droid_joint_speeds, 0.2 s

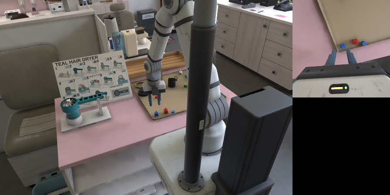R joints -9 21 134 0 25 23, 423 59 89, -1 0 -100, -25 -97 0, 34. Torso joints 562. Base. Camera -456 427 771, 78 -28 -56, -38 -92 -6

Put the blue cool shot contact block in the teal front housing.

[0.09, 0.07, 0.06, 0.04, -0.13, -0.09, 0.69, 0.000, 0.000, 0.000, 0.00]
